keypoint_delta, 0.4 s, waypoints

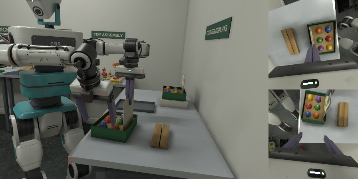R -113 278 644, 10 91 41, 97 0 -25, 100. L -9 266 843, 0 100 -1, -97 1 25, 2. Base. Camera 1200, 1 24 97, 100 -5 0

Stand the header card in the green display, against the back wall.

R500500500 L501501501474500503521500492 B500500500
